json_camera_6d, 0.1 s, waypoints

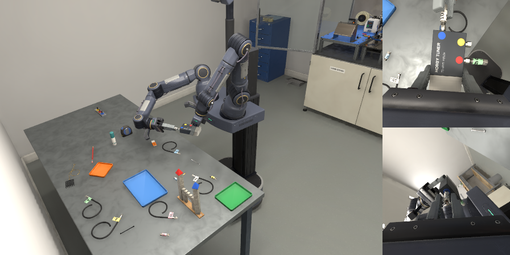R -104 3 1635, 94 17 -31, 23 38 90, 19. L 16 14 1608, -28 73 62, 35 -53 78, 60. Base. Camera 1070, -8 -83 -55
{"right": {"position": [-0.104, 0.003, 1.635], "rotation": [-0.267, 0.911, -0.315, 0.230, 0.378, 0.897], "gripper": 0.019}, "left": {"position": [0.016, 0.014, 1.608], "rotation": [-0.896, -0.430, 0.106, 0.346, -0.528, 0.776], "gripper": 0.060}, "base": [0.000, 0.000, 0.000]}

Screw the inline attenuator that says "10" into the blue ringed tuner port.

{"right": {"position": [-0.104, 0.002, 1.636], "rotation": [-0.269, 0.912, -0.311, 0.229, 0.374, 0.899], "gripper": 0.000}, "left": {"position": [0.016, 0.014, 1.607], "rotation": [-0.896, -0.432, 0.105, 0.346, -0.528, 0.775], "gripper": 0.050}, "base": [-0.001, 0.000, 0.000]}
